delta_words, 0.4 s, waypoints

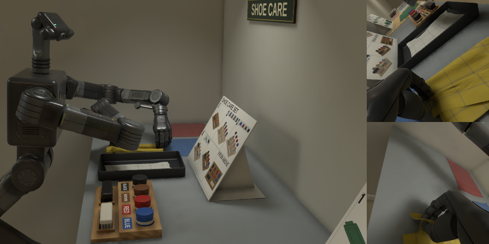R -308 586 1822, 1 100 3, 37 -3 93, 0, tips 16 43 123, 21 56 125, 4 55 124, -13 52 122, -28 54 109. L -108 586 1804, 0 100 -2, -14 2 99, 0, tips 16 -43 123, 21 -57 125, 4 -57 125, -12 -53 122, -28 -55 110. Base. Camera 602, 0 25 97, 100 0 0

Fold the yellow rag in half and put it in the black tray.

R up 2 near 1t500503499i500495499m500499500r500500500l501498500 L up 2 open 1t500493498i499506498m500502499r500501500l500500500 B500500500
